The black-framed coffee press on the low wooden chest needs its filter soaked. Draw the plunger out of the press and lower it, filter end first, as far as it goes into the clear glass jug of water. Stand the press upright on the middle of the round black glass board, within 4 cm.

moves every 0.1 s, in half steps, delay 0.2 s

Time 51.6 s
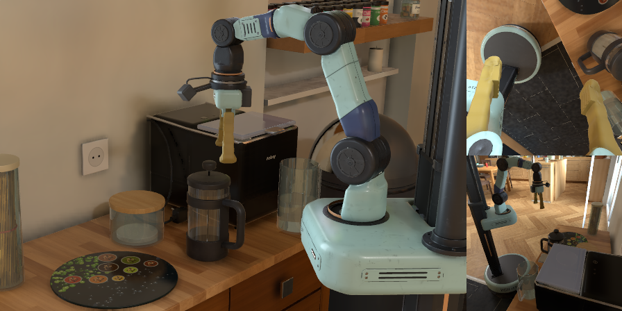C517 R502599594500600500491500600100e545536568

hold
R502504514504504507500
R502510533509510516500
R503516556514518529500
R504520577517522541500
R505522589517524547500
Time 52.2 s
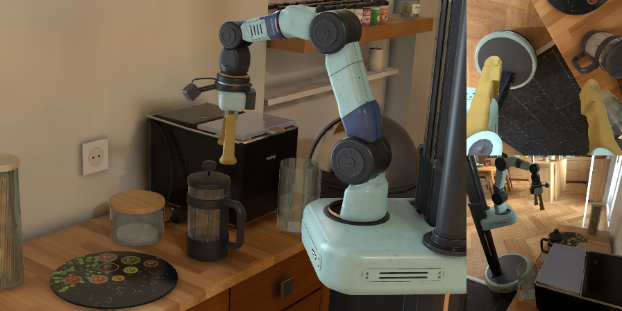C517 R502601599492600504496495600100e547535567

R507522588515522548500
R507518582514518544500
R510514570510516539500
R509514562507512534500
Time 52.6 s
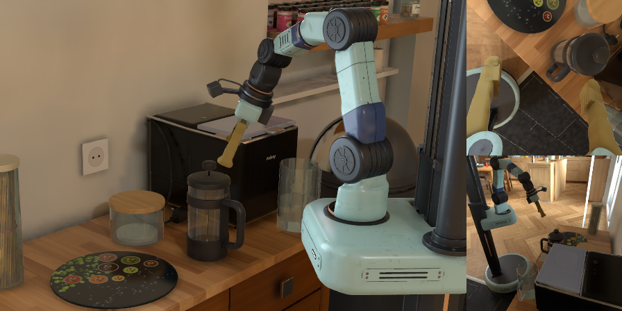C517 R503606617461590518515487598100e553534568

R506516557503508530500
R501518561501508535500
R497522570499508542500
R490524573501506542500
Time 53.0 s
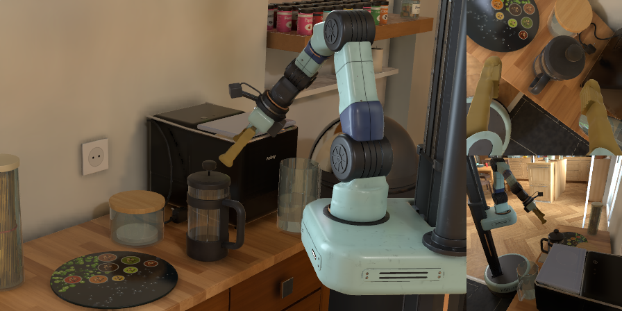C517 R504609630441577524526490596100e554536575

R482526562500504534500
R482520542500502521500
R491510518
hold
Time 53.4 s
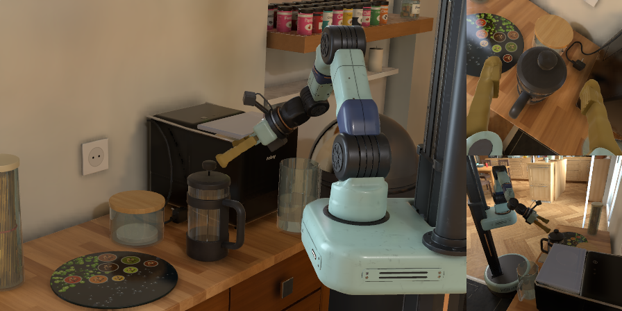C517 R502615644423559525530500595100e554544591

hold
hold
hold
R480512504498500501465
R461524510
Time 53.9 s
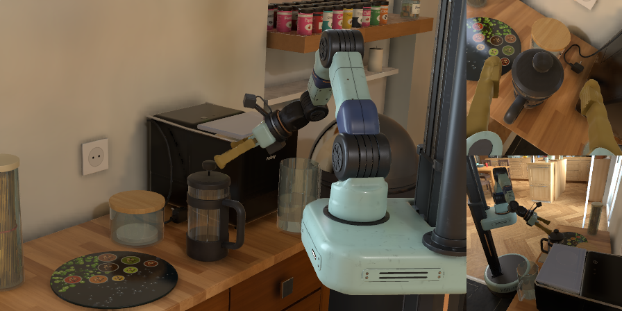C517 R501615645422558525531500595100e554546594

R454530513500498500500
R457530512
R466524511
R473518509
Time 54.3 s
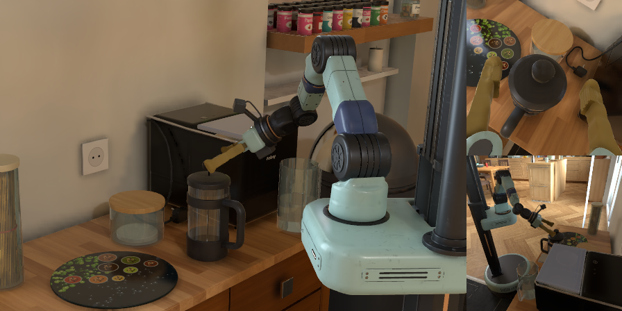C517 R495620647422558524530501595092e550550597

R487510504
R496502501
hold
hold
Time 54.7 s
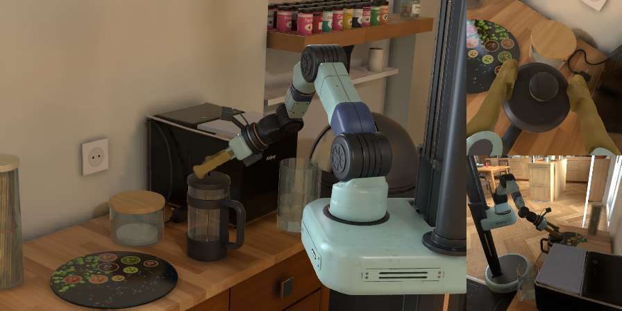C517 R489624648422558524530500595065e547555600

R500500500500500500460
R500500500500500500460
R500500500500500500460
hold
R500500500500500500460
R500500500500500500462
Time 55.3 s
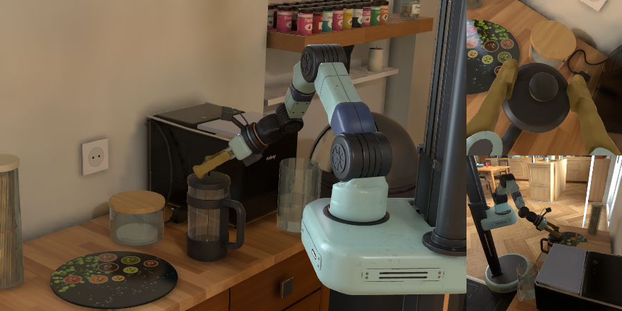C517 R489624648422558524530500595060e547554600

hold
hold
R500498500
R500484500
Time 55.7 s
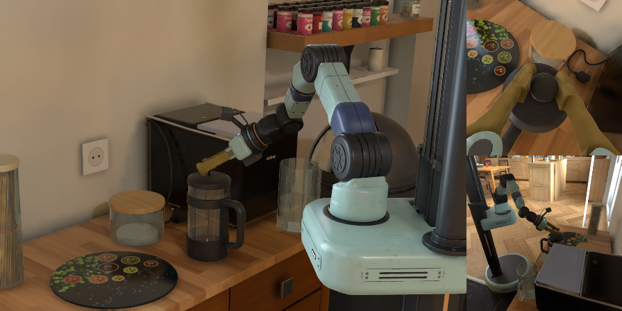C517 R489624648422558524530500595023e547554600

R500466500
R500456500
R498448501
R498434501
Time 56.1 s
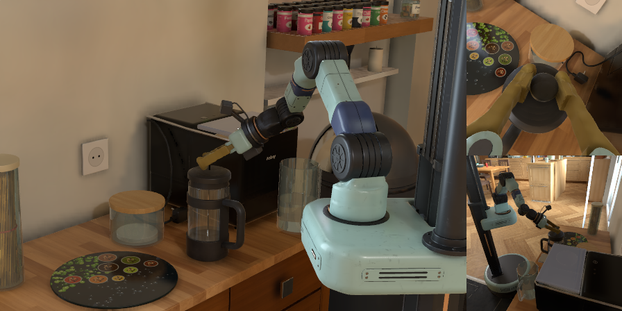C517 R489619648422558524530500595023e547552598

R500424500
R500418500
R498418501
R498418501
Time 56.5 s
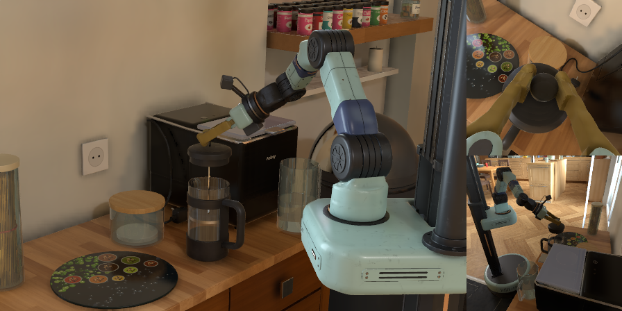C517 R489605648422558524530500595023e549547593

R500418500
R503418503501502502500
R511422507501506502500
R538444519501516502500
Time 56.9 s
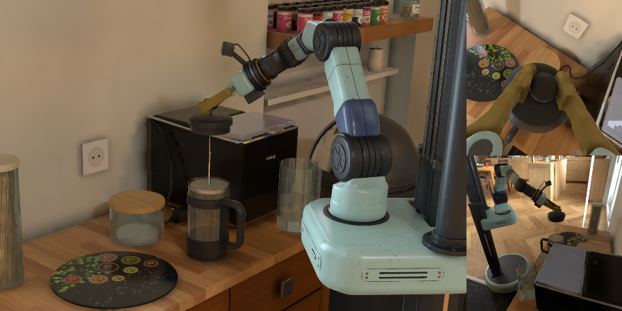C517 R489587648422558525530500595023e551542587

R565470534501528502500
R580488539500534500500
R585500542500536500500
R586506544500536500500
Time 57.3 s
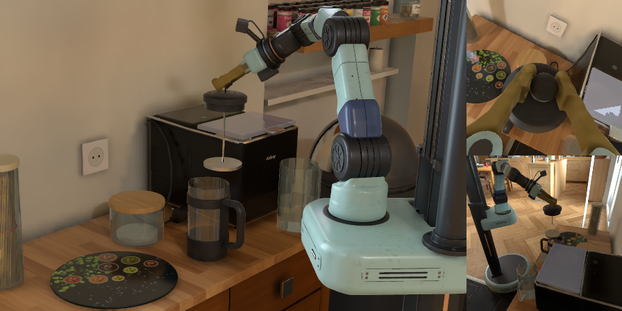C517 R499576653426557536544500590023e554539584

R582508547499538498500
R580506554499538498500
R578506561500538500500
R576508568500538500500
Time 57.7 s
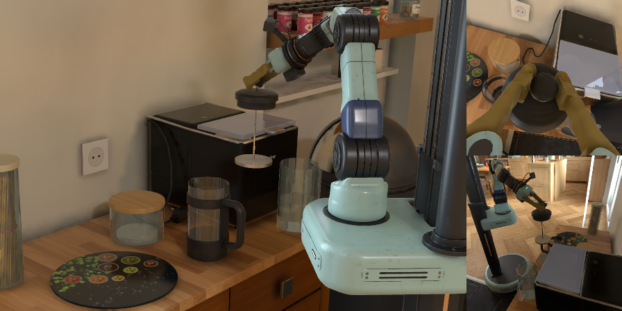C517 R517577663438557554566501575023e558538581

R574508575499538498500
R571506582502536499500
R567506585502534499500
R562512583502530499500
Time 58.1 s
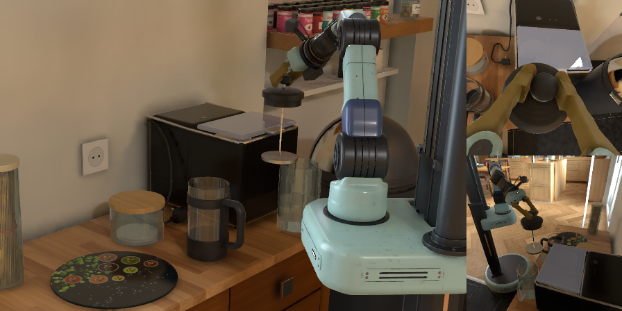C517 R533578678455558568584501555023e560540586

R554518575502526499500
R535528550502518499500
R516534522502510499500
R504524505
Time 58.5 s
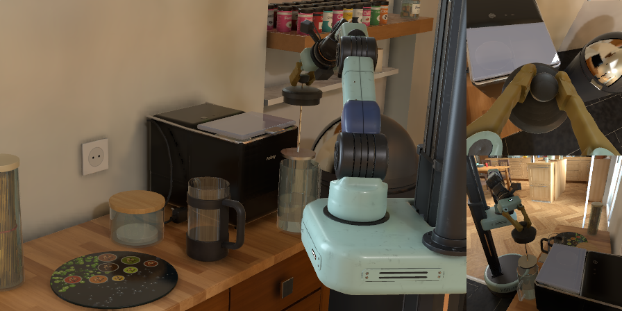C517 R546581695469558576593501537023e562550598

hold
hold
hold
R499504498
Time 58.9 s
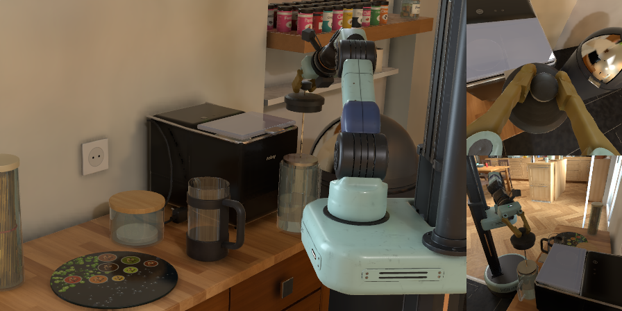C517 R547585696472557577594500535023e562552600

R497508499
R496508499
R497510499
R499510498
hold
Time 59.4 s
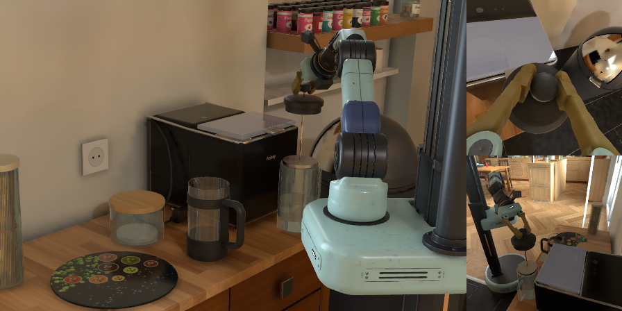C517 R546587696472557577594500535023e562552600

R502500499498500501500
hold
R500500500
R499506498
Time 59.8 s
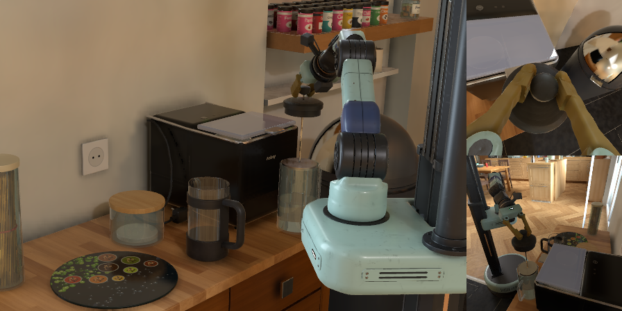C517 R546588696471558576594500535023e562552600

R499520498
R500536500
R500552500
R499562498
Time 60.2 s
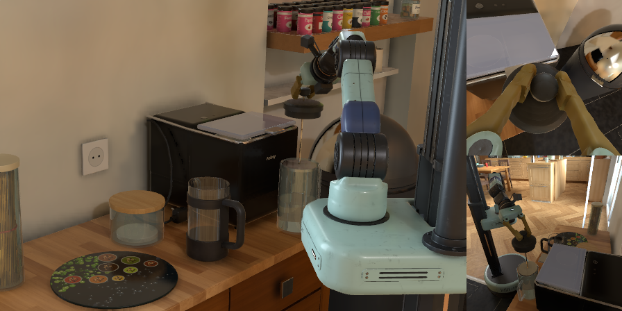C517 R546590696471558576594501535023e562552600

R499562498
R499560498500498500500
R501556497
R501554497500500500500
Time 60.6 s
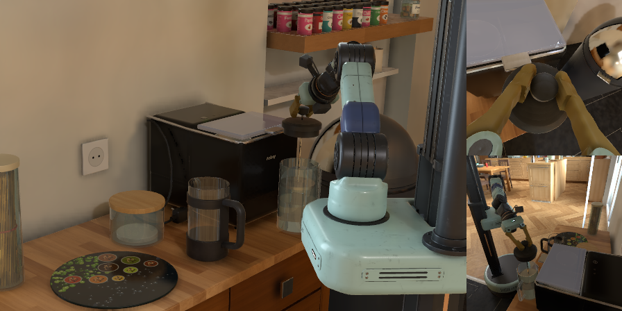C517 R546603696471558577594501535023e562555602

R501550497
R499546498
R499536498
R499528498
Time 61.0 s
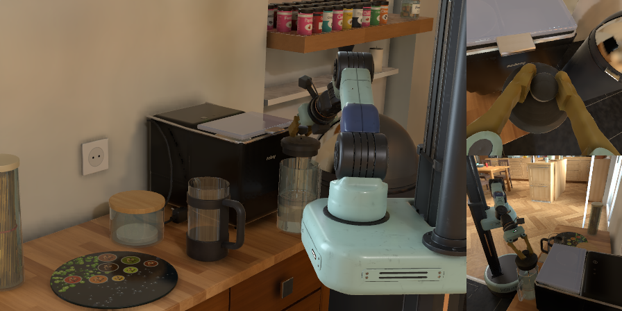C517 R546614696471557577594501535023e562559605

R499524498
R499522498
R500520500
R500516500
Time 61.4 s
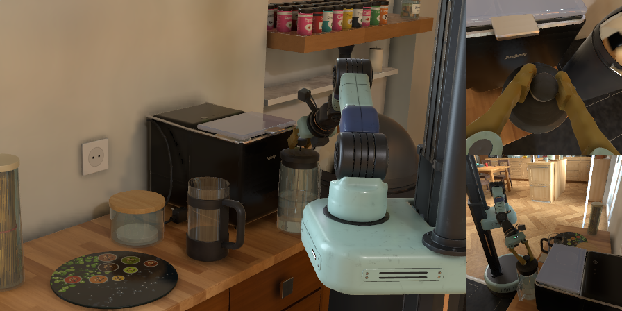C517 R546621696471557577594501535023e562562607

R500508500
hold
hold
R499502498500500500532
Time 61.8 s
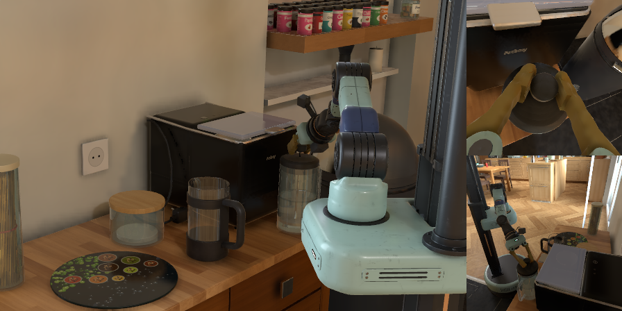C517 R546624696471557577594500535023e562564608

hold
R500502500
hold
hold
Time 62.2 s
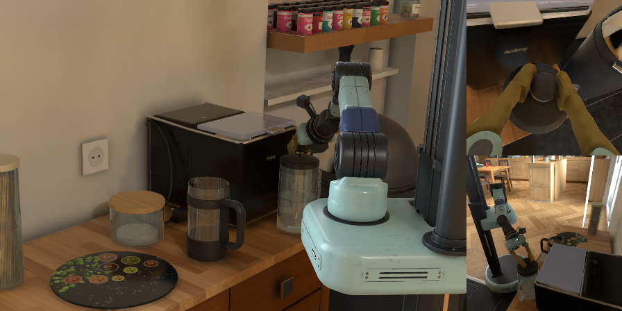C517 R546625696471557577593500536024e562564608

hold
R502492493
R509474476500502500500
R512456458498502501500
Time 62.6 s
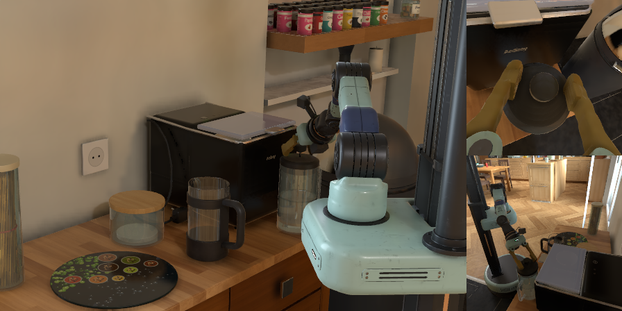C517 R546625696471557577593500535055e562564608

R498450442494498500500
R480456437489492499500
R458474448485488499500
R444490457480484498500
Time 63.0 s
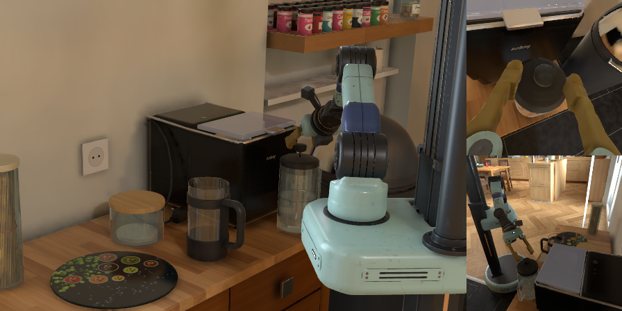C517 R547617688471559576594501535055e563553601

R435498462479482499500
R428498458477480499500
R415496450472476497500
R403496441467472496500
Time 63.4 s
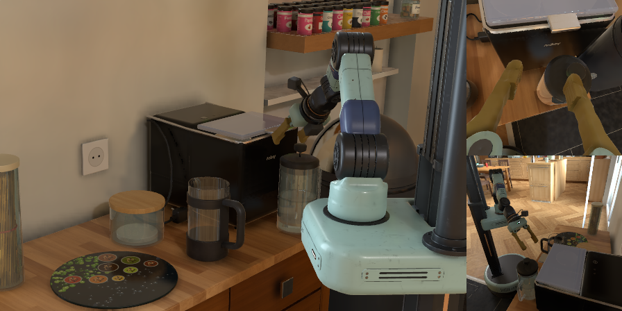C517 R537613678465568564590505544055e559548596

R393498436465470495500
R393506434465470495500
R405530440467472494500
R424552453473478494500
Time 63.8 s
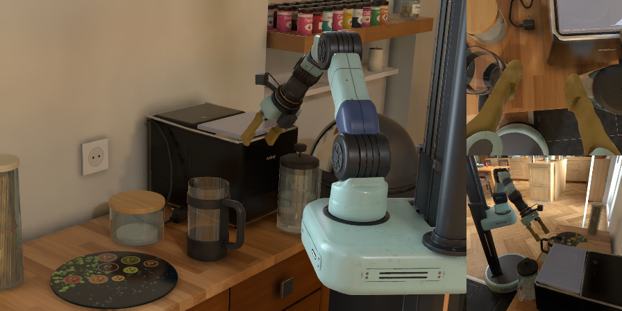C517 R516612666457581540580514558055e552548595

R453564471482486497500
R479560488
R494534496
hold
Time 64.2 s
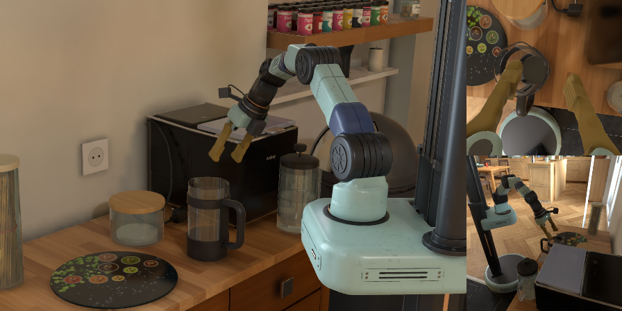C517 R500622656457589517571522566055e544556600

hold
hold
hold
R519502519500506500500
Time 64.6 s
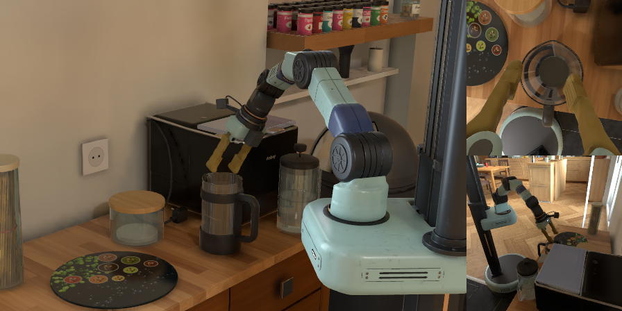C517 R500626655456588516571523567055e543558601

R539504538500512500500
R548506545500516500500
R543506541500514500500
R525504526500510500500
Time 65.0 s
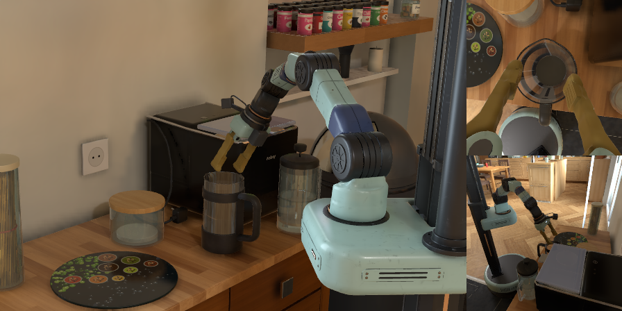C517 R504626659457588518574523564055e545560603

R509500508
hold
hold
R500518500
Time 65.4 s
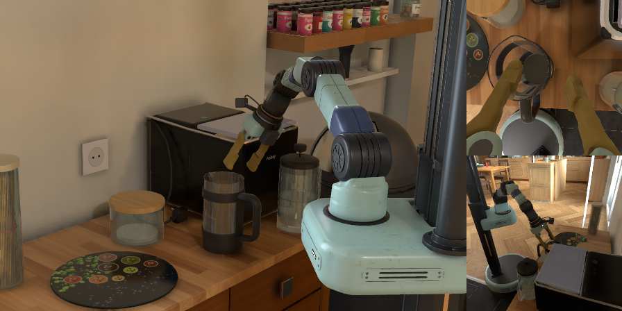C517 R510627665458588520578524558055e548563605

R500536500
R500542500
R500536500
R500530500
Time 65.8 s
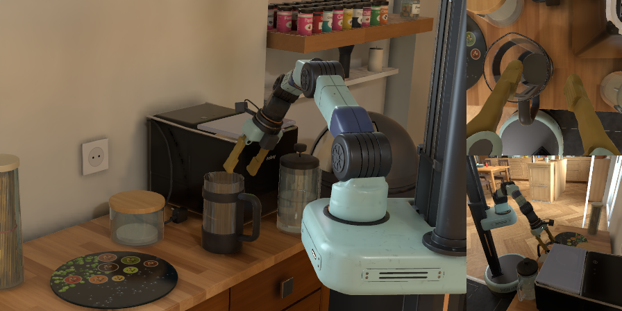C517 R510631665458588521578523558055e547564606

R500524500
R500514500
hold
hold
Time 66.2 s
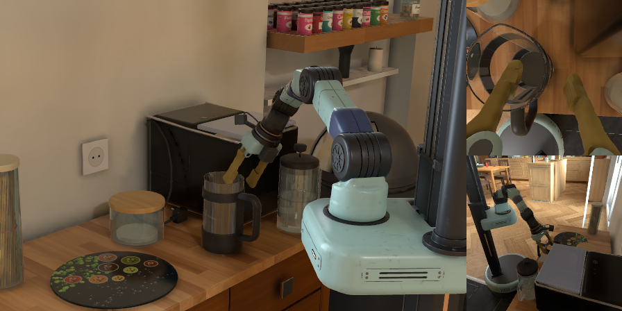C517 R510638665458588521578523558055e547567607

hold
R500500500502500499460
R500500500502500499460
R500500500500500500460
hold
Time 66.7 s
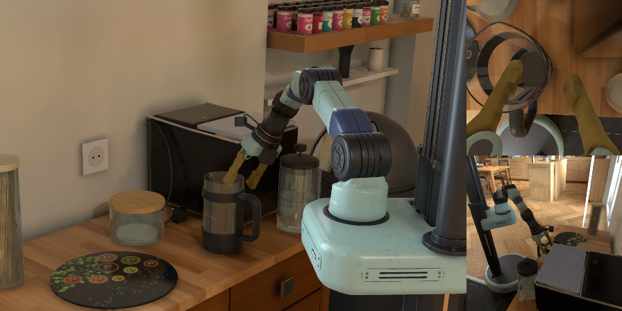C517 R510639665458588521578523558055e547567607

hold
R500500500500500500460
R500500500500500500472
hold
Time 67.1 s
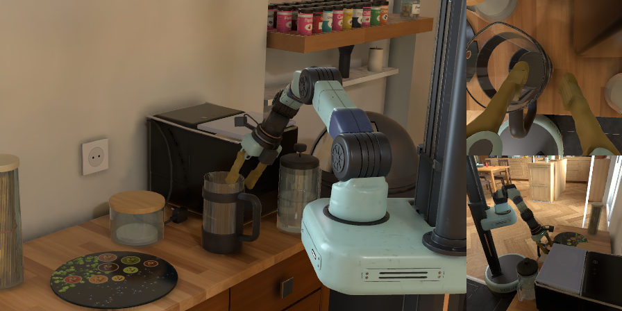C517 R510639665458588521578523558028e547567607

hold
hold
R500488500
R497468499
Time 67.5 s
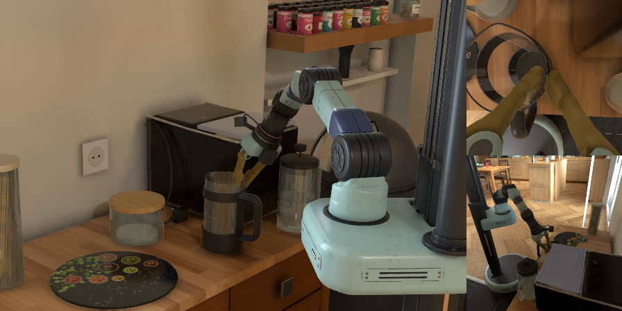C517 R510639665459588521578523558004e547567607

R486452490
R469444474
R450456455501502502500
R430476440499504503500
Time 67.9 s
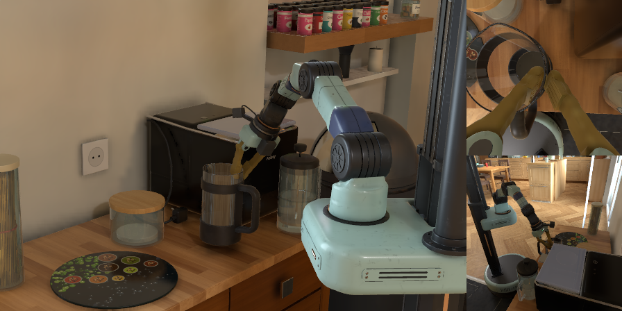C517 R508632663459589522578522558004e547564605

R422490433
R421492431498502501500
R421494431
R419494431497502503500
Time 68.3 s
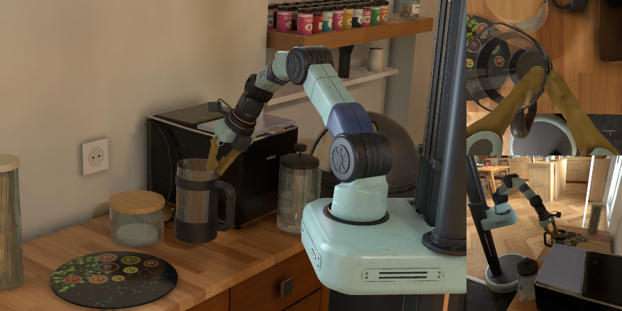C517 R493627651460588523580522556004e540555597

R420496433497502503500
R420496433499502503500
R422496433499502503500
R422496433497502503500
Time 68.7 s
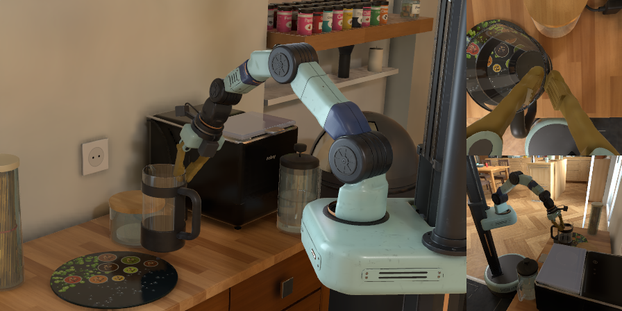C517 R475627636461589524581521554004e532553590

R423500437497502503500
R426508440499504503500
R445520453
R471530474
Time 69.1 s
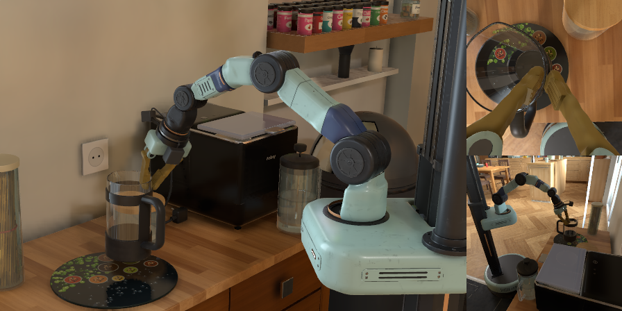C517 R459627622461589525583522552004e523556583

R491528490
R498514501
hold
hold
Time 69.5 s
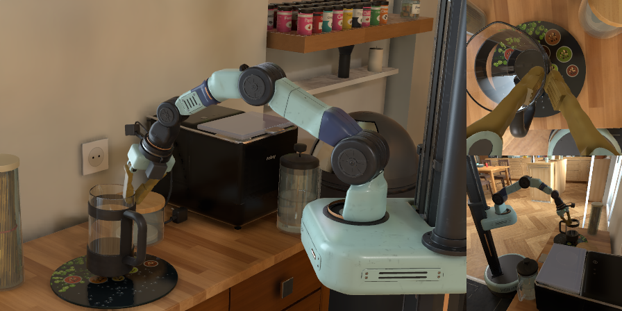C517 R453633617461589525583522551004e518561580

R502496499
hold
hold
R499506498497500497500
R499514498498502494500
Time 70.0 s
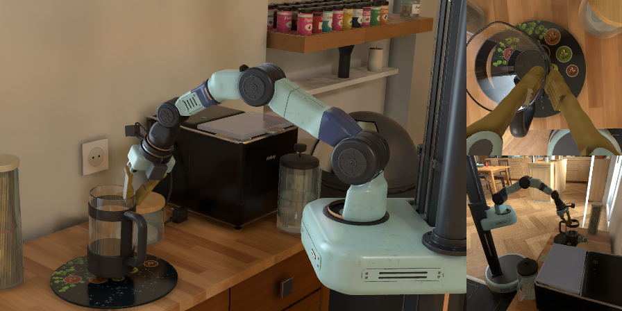C517 R453633617461589525583522552004e518562581

R499518498499502496500
R499516498
hold
R502500499
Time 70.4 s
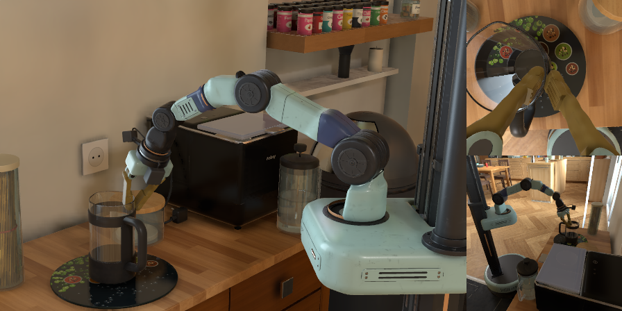C517 R453637617464590525584520551004e516565581

hold
hold
R500502500499500498540
R500502500499500498540
R500502500500500500540
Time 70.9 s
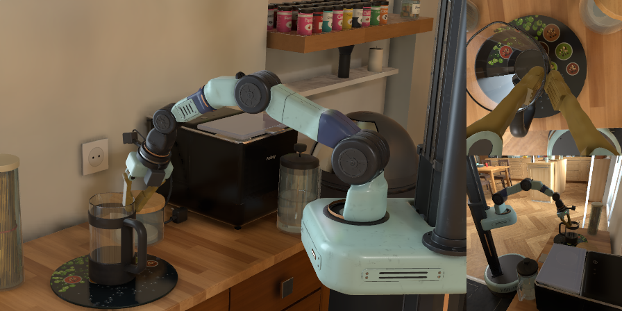C517 R453637617464590524584520551004e516565581

R500502500500500500540
R500502500500500500540
R500500500500500500525
hold
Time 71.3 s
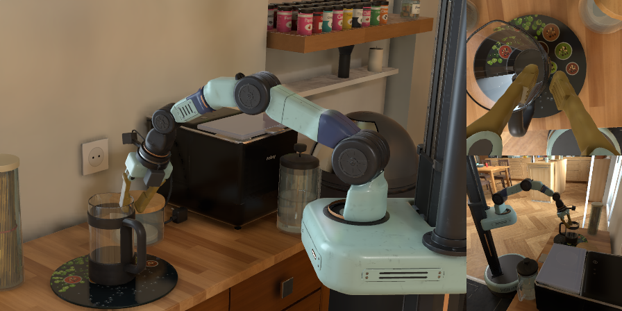C517 R453638617465590525584519551030e516566581

hold
R500486500
R500460500
R505438496
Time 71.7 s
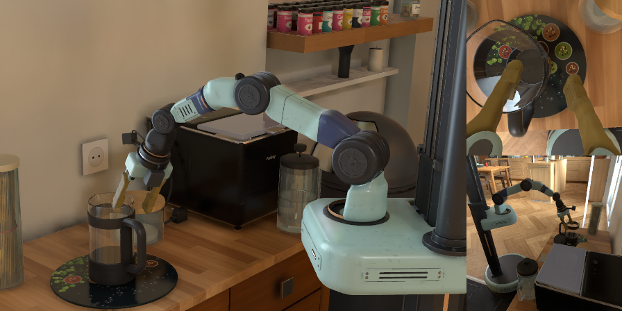C517 R453638617465590525584519551055e516566581

R514422491
R529418484
R541420478
R545432477
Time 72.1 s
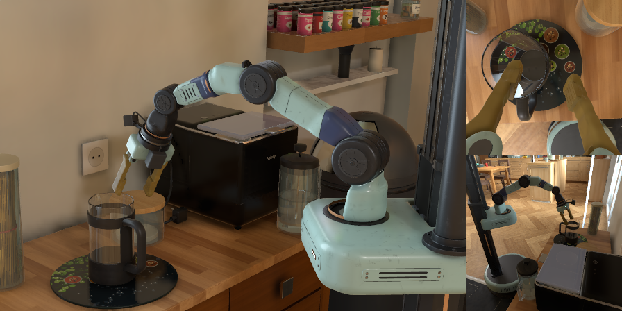C517 R454625616464590525584519551055e519559579

R536448480
R524468488
hold
R502500499
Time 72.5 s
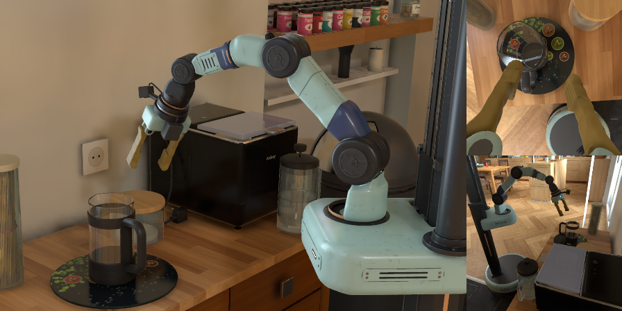C517 R462610612464590525584520551055e528547575

hold
hold
hold
hold
